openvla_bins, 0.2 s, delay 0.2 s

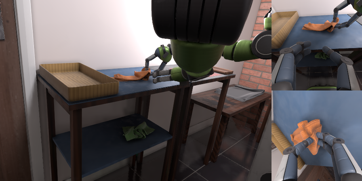R 72 -95 966, -60 76 23, 79 56 23, 5, tips 0 -16 144, 12 6 146, -12 6 146. L 100 -47 763, -61 11 78, 79 1 62, 30, tips 0 24 145, 12 -23 146, -12 -23 146. Base. Camera 1026, 9 -94 -32

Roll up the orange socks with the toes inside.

128 127 128 127 129 125 0 128 128 128 128 128 128 128 128 128 128 128 128 128 128 128 62 128 128 128 128 128 128 128 128 128 128 128 128
